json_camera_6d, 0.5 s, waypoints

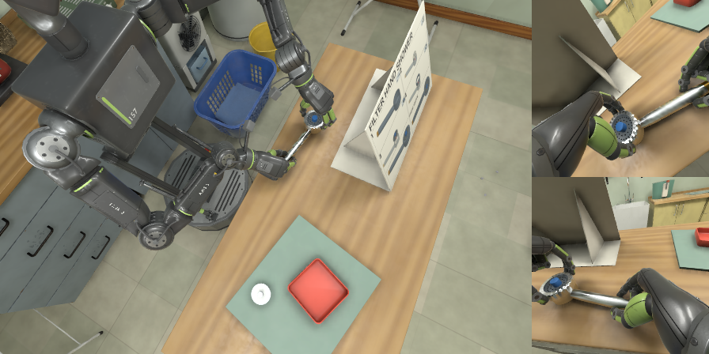R 73 -66 832, 50 -28 82, 77 57 -28, 10, tips 15 30 124, 16 64 125, 6 45 63, -10 43 56, -22 42 51. L 158 -185 831, 10 33 94, -81 -52 27, 61, tips 16 -6 124, 24 -82 125, 6 -83 125, -10 -42 56, -22 -41 51. Base. Camera 783, -9 -33 -94
{"right": {"position": [0.073, -0.066, 0.832], "rotation": [0.390, -0.772, -0.501, 0.774, 0.570, -0.275], "gripper": 0.010, "thumb": [0.015, 0.030, 0.124], "index": [0.016, 0.064, 0.125], "middle": [0.006, 0.045, 0.063], "ring": [-0.010, 0.043, 0.056], "little": [-0.022, 0.042, 0.051]}, "left": {"position": [0.158, -0.185, 0.831], "rotation": [-0.578, 0.786, -0.219, -0.810, -0.522, 0.267], "gripper": 0.061, "thumb": [0.016, -0.006, 0.124], "index": [0.024, -0.082, 0.125], "middle": [0.006, -0.083, 0.125], "ring": [-0.010, -0.042, 0.056], "little": [-0.022, -0.041, 0.051]}, "base": [0.000, 0.000, 0.000]}

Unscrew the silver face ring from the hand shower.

{"right": {"position": [0.073, -0.066, 0.832], "rotation": [0.390, -0.772, -0.502, 0.773, 0.571, -0.276], "gripper": 0.000, "thumb": [0.018, 0.039, 0.122], "index": [0.017, 0.055, 0.123], "middle": [0.006, 0.045, 0.063], "ring": [-0.010, 0.043, 0.056], "little": [-0.022, 0.042, 0.051]}, "left": {"position": [0.159, -0.185, 0.831], "rotation": [0.343, 0.872, -0.348, -0.935, 0.352, -0.038], "gripper": 0.047, "thumb": [0.019, -0.043, 0.118], "index": [0.022, -0.063, 0.122], "middle": [0.006, -0.064, 0.120], "ring": [-0.010, -0.042, 0.057], "little": [-0.022, -0.041, 0.051]}, "base": [0.000, 0.000, 0.000]}
